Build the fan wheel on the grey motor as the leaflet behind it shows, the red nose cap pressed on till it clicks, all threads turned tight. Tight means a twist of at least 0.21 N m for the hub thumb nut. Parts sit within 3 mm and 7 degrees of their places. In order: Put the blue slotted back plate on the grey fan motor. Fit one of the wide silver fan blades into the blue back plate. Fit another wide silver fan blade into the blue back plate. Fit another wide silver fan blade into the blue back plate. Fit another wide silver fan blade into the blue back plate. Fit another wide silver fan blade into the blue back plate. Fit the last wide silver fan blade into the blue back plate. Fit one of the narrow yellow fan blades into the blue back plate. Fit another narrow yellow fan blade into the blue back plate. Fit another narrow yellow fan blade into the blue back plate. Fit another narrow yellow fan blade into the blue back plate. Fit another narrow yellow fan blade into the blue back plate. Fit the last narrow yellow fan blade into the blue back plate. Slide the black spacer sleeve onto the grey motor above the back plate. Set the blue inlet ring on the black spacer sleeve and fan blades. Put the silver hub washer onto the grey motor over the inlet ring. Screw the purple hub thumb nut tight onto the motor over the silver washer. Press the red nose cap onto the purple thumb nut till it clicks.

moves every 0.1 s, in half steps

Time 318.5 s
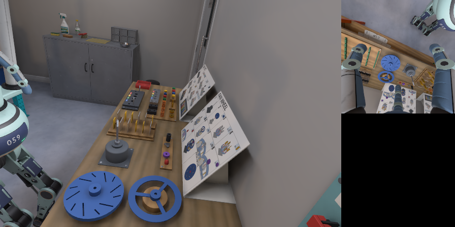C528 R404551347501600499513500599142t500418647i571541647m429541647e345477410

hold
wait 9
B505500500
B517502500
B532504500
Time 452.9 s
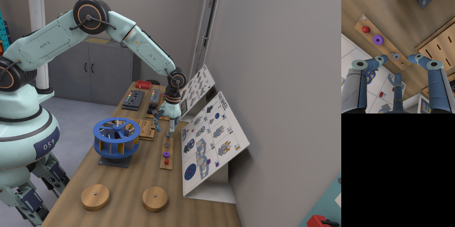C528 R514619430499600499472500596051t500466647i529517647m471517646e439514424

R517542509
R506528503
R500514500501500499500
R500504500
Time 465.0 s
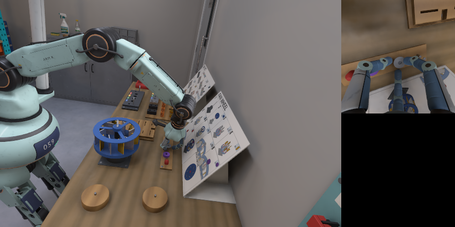C528 R518634425490595529567485572035t500473647i522513647m478513647e449531412

R500496500m495503500
R500494500497500500500
R500492503493500498500
R498494504487500495500
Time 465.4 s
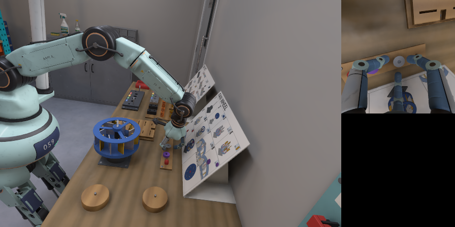C528 R518632425491596526567486573045t500469647i526515647m473515647e448529413

R497498506482500493500
R498500507479500492500
R498500507478500494500
R498500507478500494500
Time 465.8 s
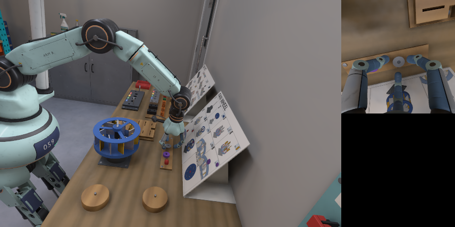C528 R518632426496599512567494574046t500469647i526515647m473515647e446525418

R498500504480500494500
R498502504486500494500
R499500501490500496500
hold
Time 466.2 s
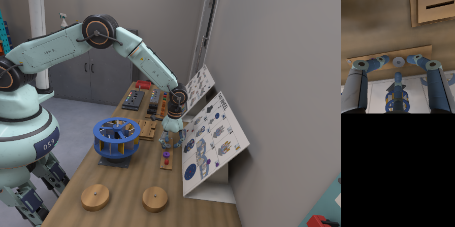C528 R517632427500600501567499575046t500469647i526515647m473515647e445522422

hold
R500500500
hold
hold
R499510501t500505500i495497500m505497500
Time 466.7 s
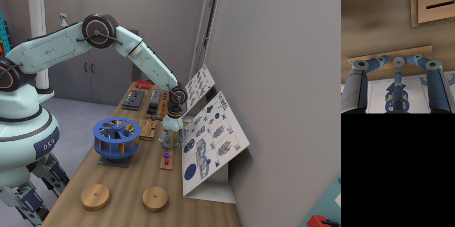C528 R517632427500600500567500575046t500469647i526515647m473515647e445522422

R499518501499500501500
R499516501t500505500
R500510503t500505500i495497500m505497500
R500506500t500505500i495497500m505497500
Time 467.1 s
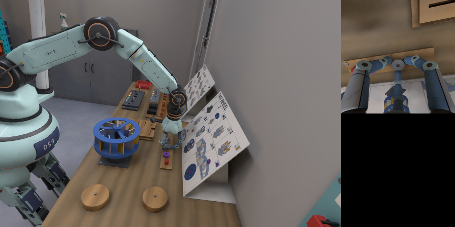C528 R517635427500600500567500575034t500475647i521512647m478512647e446524422

Rt500505500
Rt500505500i495497500m505497500
Rt500505500i495497500m505497500
Rt500501499i498499499m502499499
Rt500504498i494496497m506497497
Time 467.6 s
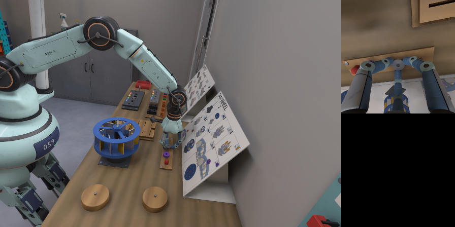C528 R517635427500600500567500575026t500479647i518510648m482510648e446524422

Rt500507496i490494494m510494494
Rt500509496i488493494m512493494
Rm511494495
R500502500i489493495
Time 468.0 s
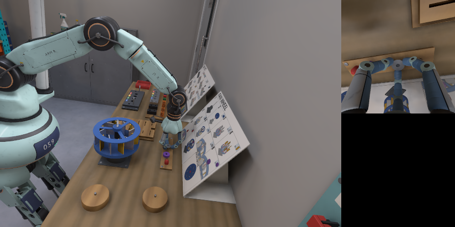C528 R517635427500600500567500575024t500480646i517510646m483510646e446524422

hold
R500500500
R500490500
R499476499
R493450498
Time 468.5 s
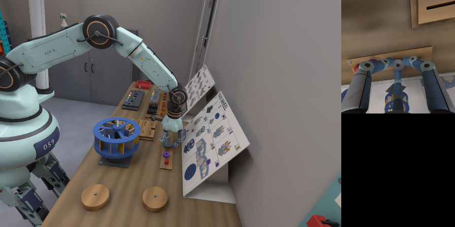C528 R517632427500600500567500575024t500480646i517510646m483510646e445523422

R483426494
R464414485
R444410476
R431414472
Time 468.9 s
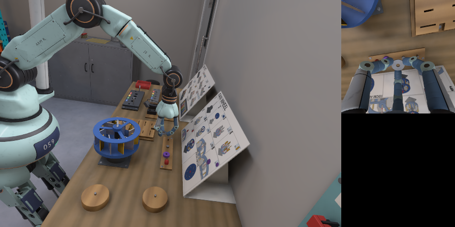C528 R508613423501600500567500575024t500480646i517510646m483510646e435508420

R426420469
R420424466
R416430464
R413434464500500500500
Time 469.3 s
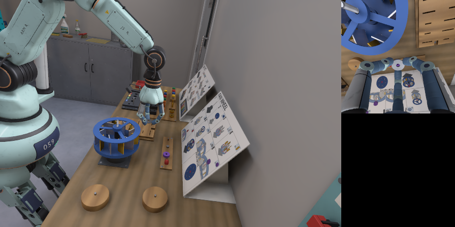C528 R490597415501600500567500574024t500480646i517510646m483510646e417492417

R410440461
R410448461
R413458464
R424476467
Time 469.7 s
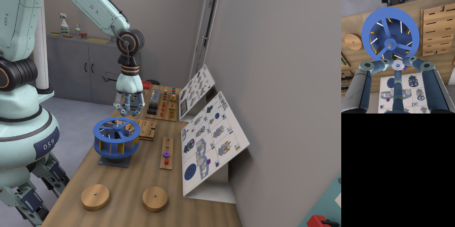C528 R471587407502600500567499575024t500480646i517510646m483510646e397481416

R440496475i489492495m510495496
R462514484
R482526493
R494526497500500500500
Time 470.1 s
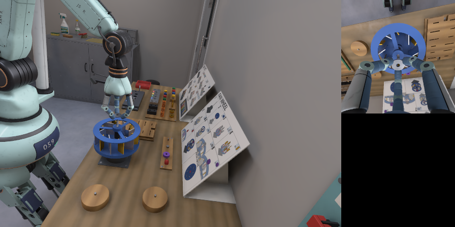C528 R464590404501600500567500574024t500480646i517509647m483510646e392479415

R499520499
R500510500
hold
hold
hold
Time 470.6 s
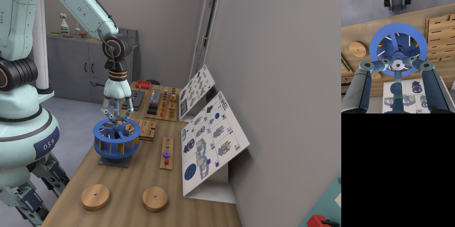C528 R463592404501600500567499574024t500480646i517509647m483510646e393480415

R501504501501500501500
R503510500503500503500
R503510500503500503500
R501506501
